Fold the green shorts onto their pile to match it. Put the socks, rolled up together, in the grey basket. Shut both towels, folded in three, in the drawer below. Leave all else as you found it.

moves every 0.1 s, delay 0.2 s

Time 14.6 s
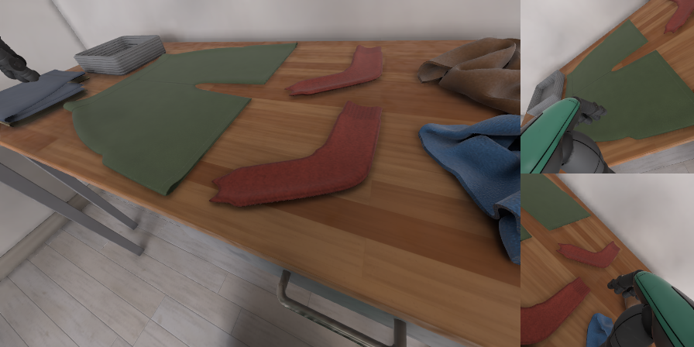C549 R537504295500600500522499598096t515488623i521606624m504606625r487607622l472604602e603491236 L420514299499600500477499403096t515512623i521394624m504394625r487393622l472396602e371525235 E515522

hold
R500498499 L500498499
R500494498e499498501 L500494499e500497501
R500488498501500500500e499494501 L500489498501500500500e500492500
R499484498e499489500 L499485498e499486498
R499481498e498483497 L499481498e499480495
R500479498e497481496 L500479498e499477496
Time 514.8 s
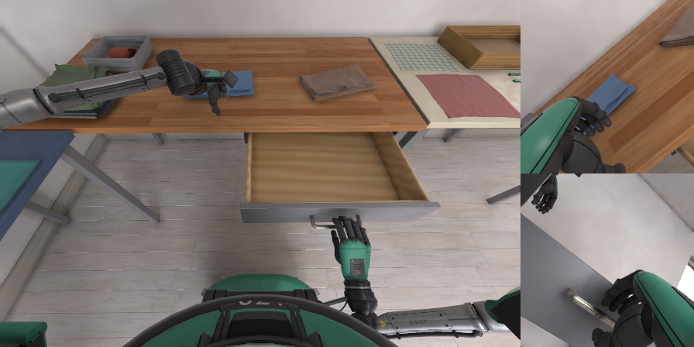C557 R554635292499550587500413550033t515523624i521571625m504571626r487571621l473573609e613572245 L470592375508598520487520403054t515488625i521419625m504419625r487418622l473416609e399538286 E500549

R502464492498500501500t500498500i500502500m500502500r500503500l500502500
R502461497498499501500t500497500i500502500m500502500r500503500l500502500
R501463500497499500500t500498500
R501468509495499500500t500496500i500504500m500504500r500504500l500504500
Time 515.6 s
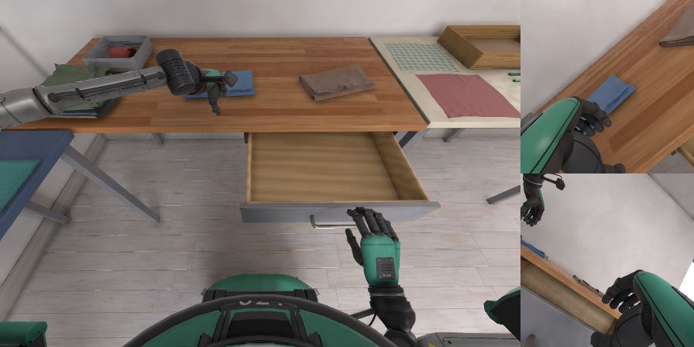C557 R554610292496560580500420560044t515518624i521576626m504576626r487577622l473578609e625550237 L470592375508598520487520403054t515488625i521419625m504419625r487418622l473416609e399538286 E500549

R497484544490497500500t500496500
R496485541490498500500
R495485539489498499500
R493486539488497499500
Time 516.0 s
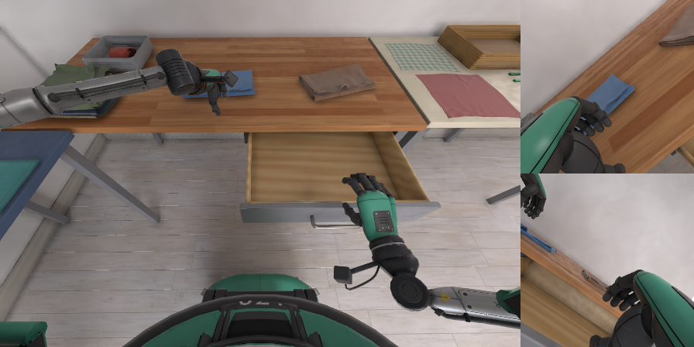C557 R553604308494569572497428569052t515513624i521580626m504581626r487581622l472583609e627543237 L470592375508598520487520403054t515488625i521419625m504419625r487418622l473416609e399538285 E500549

R491486539488497500500
R489487539488497500500
R488488539488497499500e495501525
R487490539489497499500
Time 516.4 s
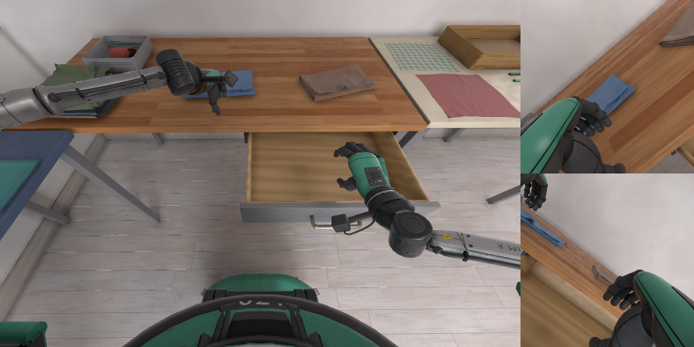C557 R549598326492582557493443582055t515512624i521581626m504582626r487583622l473584609e626541243 L470592375508598520487520403054t515488625i521419625m504419625r487418622l473416609e399538286 E500549

R486491538489497500500
R486493537490497500500
R486493537493497500500
R485494536494497500500
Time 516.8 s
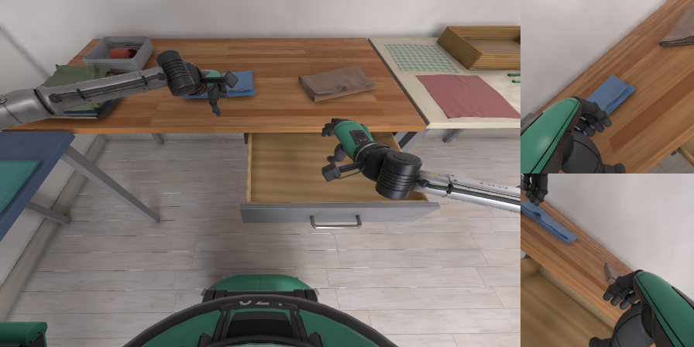C557 R544595340491590543488456589055t515512624i521581626m504582626r487583622l473584609e623543253 L470593375508598520487520403054t515488625i521419625m504419625r487418622l473416609e399538286 E500549

R484495536495497500500e483499532
R484496536495497500500
R483496535495497500500
R482496535495497500500
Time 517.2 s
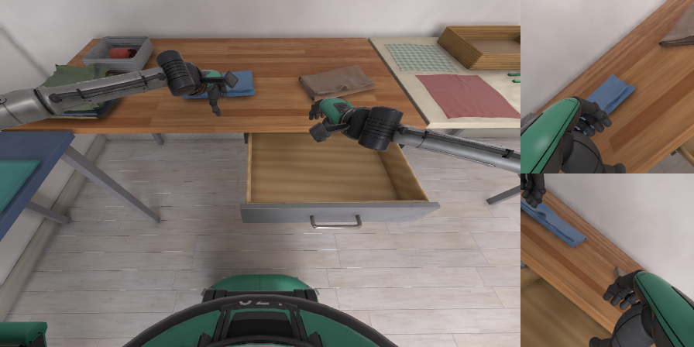C557 R537593357489594532483466593055t515512624i521581626m504582626r487583622l473584609e614543270 L470593375508598520487520403054t515488625i521419625m504419625r487418622l473416609e399538286 E500549

R482497535495497500500
R483498532495497500500
R485498527496498499500
R488499520497499499500e481496517
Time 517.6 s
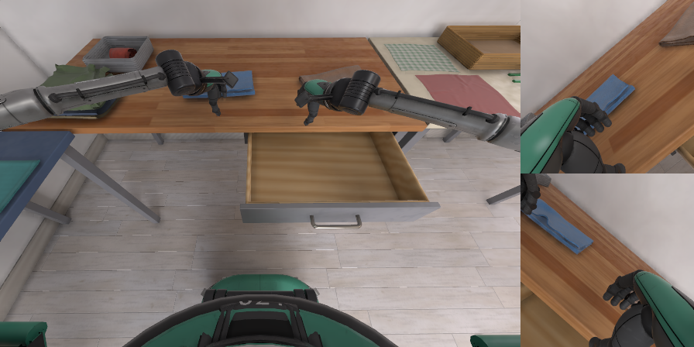C557 R529592371487596524478474594055t515512624i521581626m504582626r487583622l473584609e604543282 L470593375508598520487520403054t515488625i521419625m504419625r487418622l473416609e399538286 E500549

R492499513499499500500e487496511
R496500507
R500499502500500500500
hold
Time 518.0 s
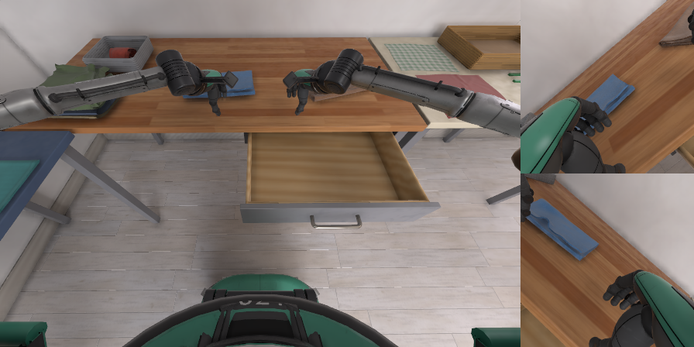C557 R524591379488597519476478595055t515512624i521581626m504582626r487583622l473584609e598541287 L470593375508598520487520403054t515488625i521419625m504419625r487418622l473416609e399538285 E500549

hold
B500501500
B504507500
R499500500 B511518500
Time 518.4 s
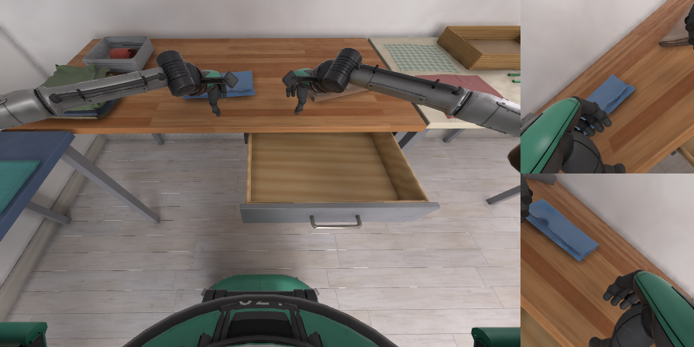C557 R524591379488597519476478595055t515512624i521581626m504582626r487583622l473584609e598541288 L470593375508598520487520403054t515488625i521419625m504419625r487418622l473416609e399538286 E500549

B518530500
B524540500
B529547500
B531550500
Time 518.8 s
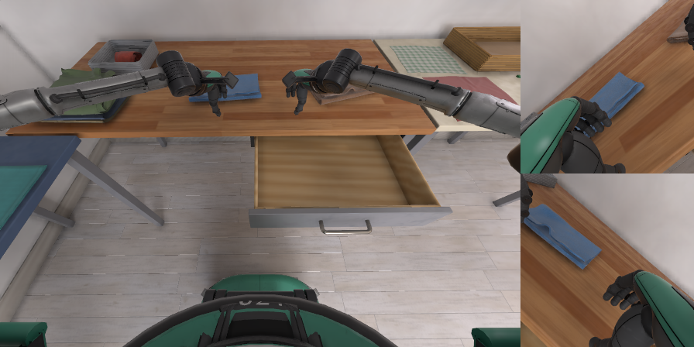C557 R524591380487597519476478595055t515512624i521581626m504582626r487583622l473584609e599542287 L470592375507598520487521403054t515488625i521419625m504419625r487418622l473416609e400538285 E500549

B530549500
B527545500
B522537500
B516527500
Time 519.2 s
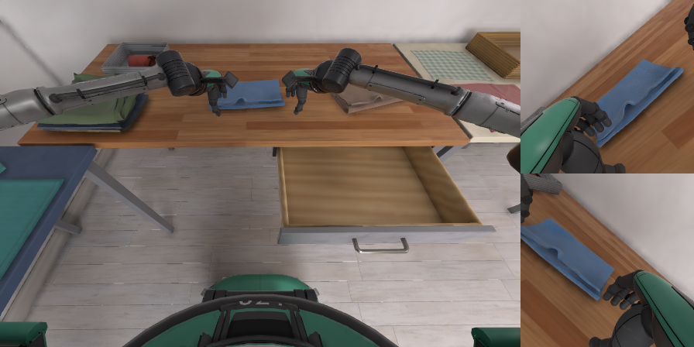C557 R524592379488597519476478595055t515512624i521581626m504582626r487583622l473584609e600541286 L470593375508598519487520403054t515488625i521419625m504419625r487418622l473416609e402538284 E500549

B508514500
hold
hold
hold
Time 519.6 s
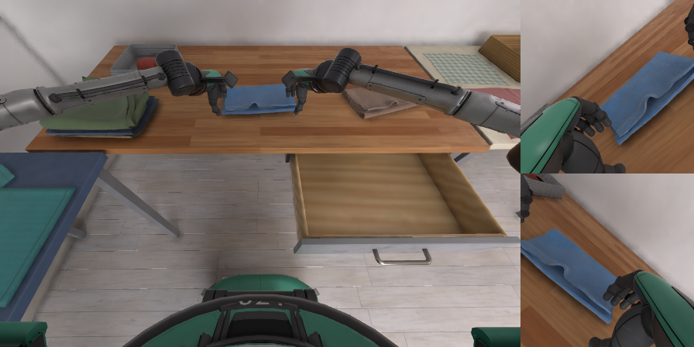C557 R524592379488597519476479595055t515512624i521581626m504582626r487583622l473584609e598541287 L470593375508598519487520403054t515488625i521419625m504419625r487418622l473416609e400538285 E500549

hold
hold
hold
hold
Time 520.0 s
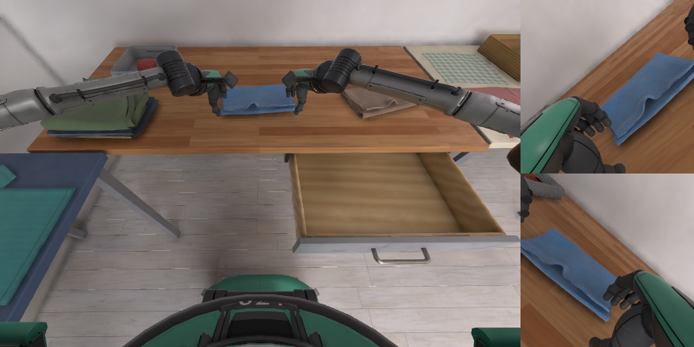C557 R524592379488597519476478595055t515512624i521581626m504582626r487583622l473584609e598541288 L470593375508598520487520403054t515488625i521419625m504419625r487418622l473416609e399538286 E500549

R501499503 L502499502
R499500508r501499500 L503500507
R498501514499500499500 L504501512499499500500
R498502517498500498500t500501500i500499500m500499500l500499500 L504502515498498501500t500499500r500501500l500501500
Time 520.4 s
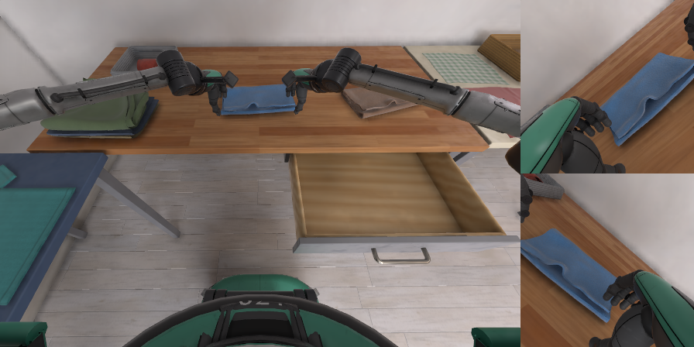C557 R523592381488597519476478595055t515512624i521581626m504582626r487583622l473584609e596542289 L470593377508598520487521403054t515488625i521419625m504419625r487418622l473416609e400538287 E500549

R498503519r500499500 L505503517i500501500m500501500
R499505520499499499500i500500499r500499500l500499500 L506505517499499501500m500501500
R499506519499499498500t500505500i500498500m500498500 L506507516499498501500t500495500i500503500r500501500
R498507517499500498500t500502500r500498500l500499500 L505508515499498501500t500499500i500502500m500502500r500501500l500501500
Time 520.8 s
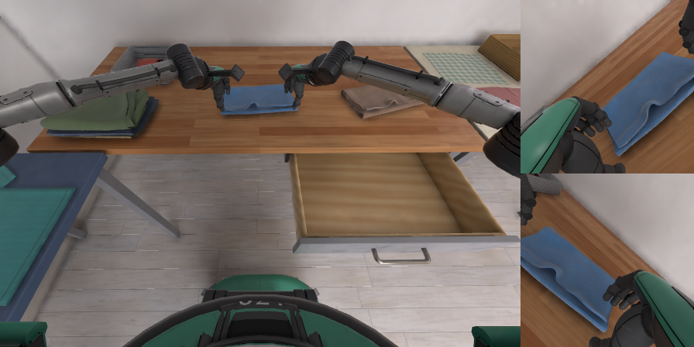C557 R523593388489598517475481595054t515512624i521581626m504581626r488582622l473583609e591541292 L472594383506598517489518402053t515487625i521419625m504419625r487419622l473417609e405539290 E500549

R498508514498500498500t500504499i500498500m500498499 L504509513499498500500t500496500i500502500
R499510512t500499500i501500500m500500499 L503510511499499500500t500501500i499500500m500501500
R500511510499500499500 L502511509499499501500i500499500
R500513507i500501500 L502513507i500499500
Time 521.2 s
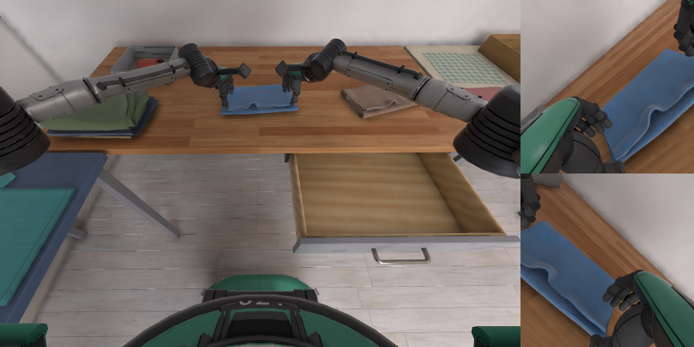C557 R522596395492599514474485595048t515516624i521579625m504579625r488580622l473582609e583542296 L474598389505599515491516402048t515484625i521421625m504421625r487420622l473418609e412540294 E500549

R500513505 L502514505
R500514503 L501514503e506503502
R501512502 L500511502
R500509501 L500508501
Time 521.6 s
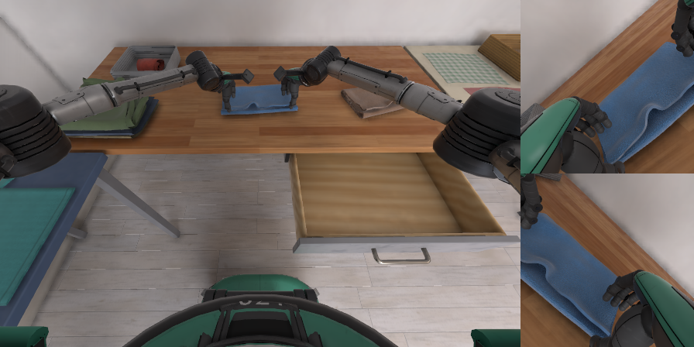C557 R522602398492599513474485595051t515514624i521580625m504580625r488580622l473582609e578545297 L475604392504599514492515401050t515485625i521420625m504421625r487420622l473418609e417543295 E500549

hold
L500501500
hold
hold
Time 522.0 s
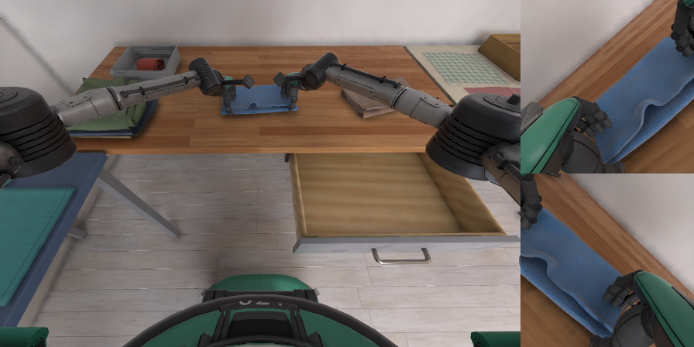C557 R522605398492599513474485595051t515514624i521580625m504580625r488580622l473582609e576546297 L475607392504599515492515401050t515485625i521420625m504421625r487420622l473418609e419544296 E500549

hold
hold
R500500500 L499499500
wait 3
R499502500 L500502500
R499505500 L499504501
R499506501 L499506501
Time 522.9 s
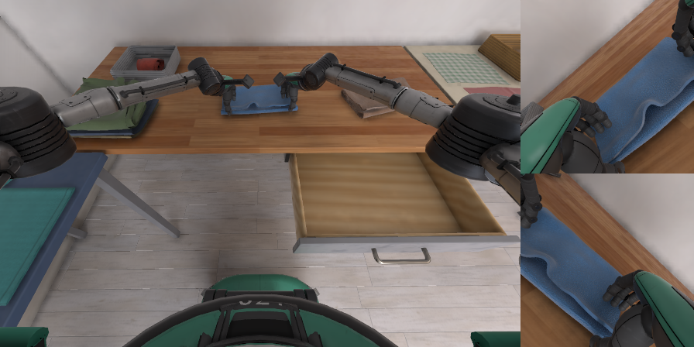C557 R522605398492599513474485595051t515514624i521580625m504580625r488580622l473582609e576546297 L475607392504599515492515401050t515485625i521420625m504421625r487420622l473418609e419544296 E500549

R500505501 L499505501500500499500
R499503500501499500500 L500503500
Re500497501
R500499500
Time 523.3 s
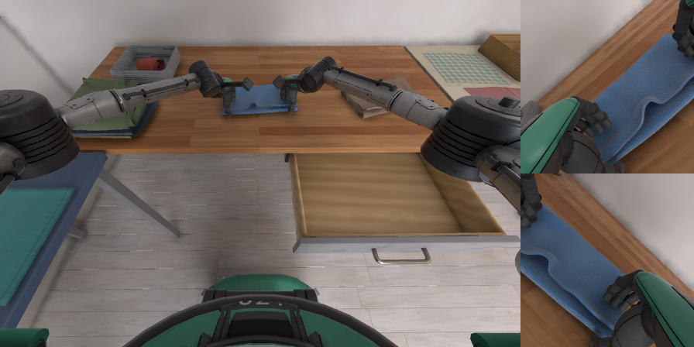C557 R522608399492599513474485595051t515514624i521580625m504580625r488580622l473582609e575548297 L474609393505599515492515401050t515485625i521420625m504421625r487420622l473418609e419545296 E500549

hold
hold
R500501500 L500500500
R500502500 L500501500
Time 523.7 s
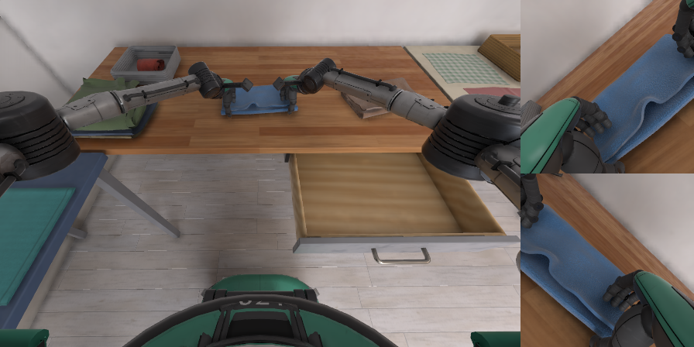C557 R522608399492599514473484595051t515514624i521580625m504580625r488580622l473582609e575547297 L474610393505599515492515401050t515485625i521420625m504421625r487420622l473418609e419545296 E500549

R500502500 L500503500
R500502500 L500503500
R500503500m500500501 L500503500
R500503500 L500502500
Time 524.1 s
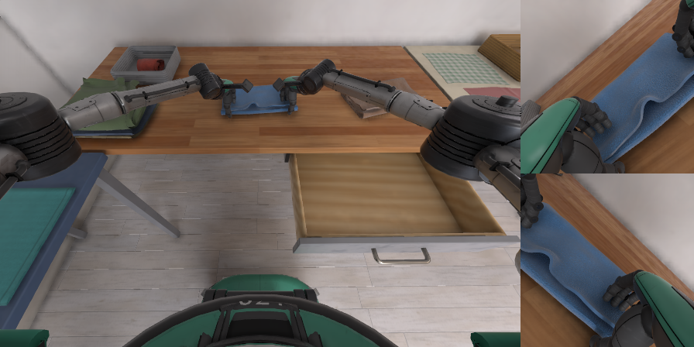C557 R522609399492599514473484595050t515514624i521580625m504580625r488580622l473582609e574547297 L474611393505599515492515401050t515485625i521420625m504421625r487420622l473418609e420546296 E500549

R500503500 L501503501
L501503501
R500503500m501500500 L500503501
Ri500499500 L500503500
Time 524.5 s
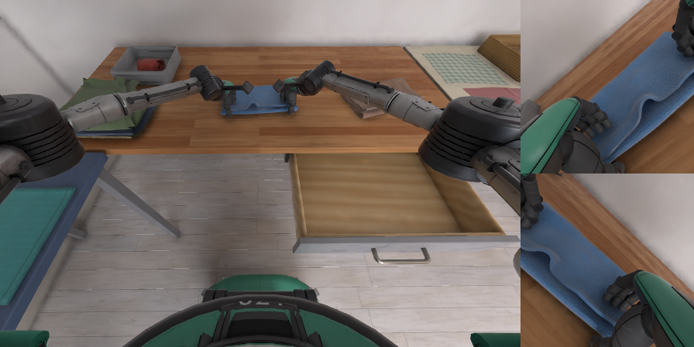C557 R522609399492599514473484595050t515514624i521580625m504579625r488580622l473582609e574548298 L475612393505599515492515401050t515485625i521420625m504421625r487420622l473418609e420546296 E500549

R499504500t501500500 L500504500
hold
hold
L500503501i500501500
Lt501501500m500499500
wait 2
L500504500
hold
Rt502499500m500501500
hold
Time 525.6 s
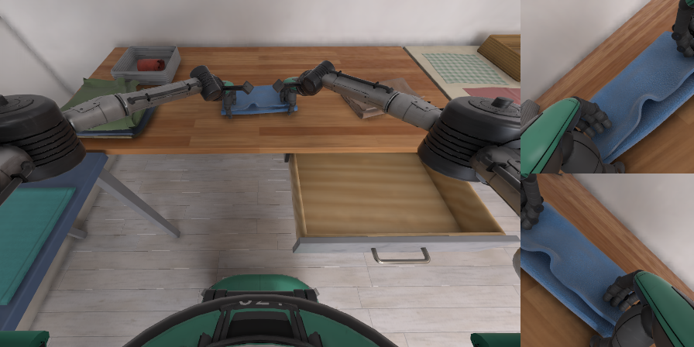C557 R522609400492599514473484595050t514514624i521579625m504579625r488580622l473582609e574548298 L475612394505599515492515401050t515486624i521421625m504421625r487420622l473418609e421546296 E500549

R500503501499500500500t501502500i500499500m500499500r500496500l500495500 Lt501498500i500501500r500505500l500504500
R500503501498500499500t501507500i500496500m500498500r500494500l500494500 L500503501499500500500t501493500i500503500m500501500r500506500l500506500
Rt501515498i500493499m500496499 Lt501486498i500507499m500503499
R500503500t502523495i500487498m500493499l500497500 Lt502477495i500512498m500506499r500503500
R500503499500500500500t502521495i500487498m500492499r500496500l500497500 L500503500501500500500t501479495i500513498m500507499r500504500l500503500
R500503499501500500500t501517495i500487498m500492499r500495500l500495500 L500502499502500500500i500511499m500507500r500505500l500504500
